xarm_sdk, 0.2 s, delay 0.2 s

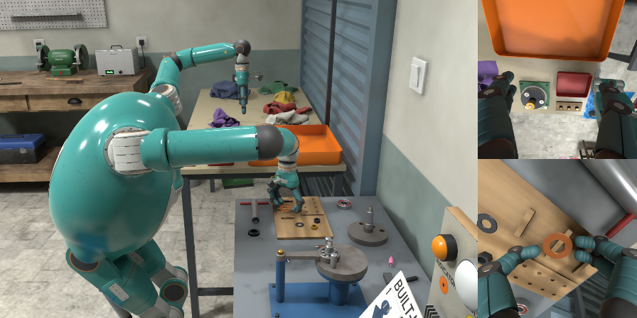R 494 41 16, 0 0 -100, -64 77 0, 48, tips 0 -33 129, 12 32 131, -12 31 131. L 362 499 252, 1 0 -100, 0 -100 0, 126, tips 0 75 145, 12 -74 147, -12 -74 147. Base. Camera 344 -1220 726, 0 92 -38, 100 -1 -2
right.set_servo_cartesian([494.4, 40.6, 16.3, 179.8, 0.1, -140.1])
right.set_gripper_position(321)
right.move_thumb(0.0, -33.1, 129.2)
right.move_index(11.5, 31.9, 130.5)
right.move_middle(-11.5, 31.5, 130.5)
left.set_servo_cartesian([362.1, 498.8, 252.5, 179.7, -0.5, 0.1])
left.set_gripper_position(850)
left.move_thumb(0.0, 75.1, 145.4)
left.move_index(11.5, -74.1, 146.5)
left.move_middle(-11.5, -74.1, 146.5)
base.move(0.0, 0.0, 0.0)

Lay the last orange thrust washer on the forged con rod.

right.set_servo_cartesian([494.2, 40.4, 14.4, 179.8, 0.1, -140.1])
right.set_gripper_position(265)
right.move_thumb(0.0, -29.1, 129.2)
right.move_index(11.5, 26.9, 130.5)
right.move_middle(-11.5, 26.5, 130.5)
left.set_servo_cartesian([362.1, 498.9, 252.2, 179.7, -0.5, 0.1])
base.move(0.2, -0.2, 0.0)
